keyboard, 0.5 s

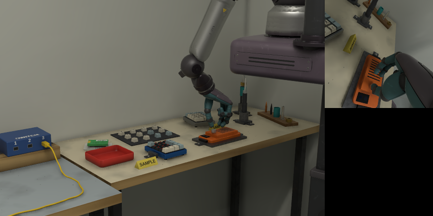R 186 431 1553, -2 100 0, 88 2 48, 23, tips 15 29 123, 24 66 125, 6 68 125, -10 40 65, -21 39 59. Base. Camera 1311, 0 24 97, 100 0 0

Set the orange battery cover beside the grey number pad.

> a5 f1 s5 e51 l1 z3 thumb 0 2 0 middle 0 -1 0
